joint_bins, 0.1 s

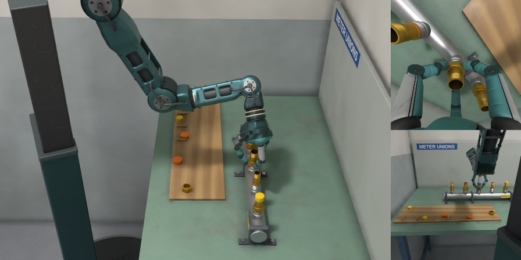R joints 21 20 84 -38 -90 -110, 459 -214 930, 0 0 -100, 8 100 1, 33, tips 0 -26 151, 21 12 152, -22 13 151. Torso joints 811. Base. Camera -158 -1288 1960, 29 75 -60, 93 -36 0

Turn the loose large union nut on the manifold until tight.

128 123 136 130 137 113 33 128 125 129 132 130 130 124 130 129 128 128 128 128
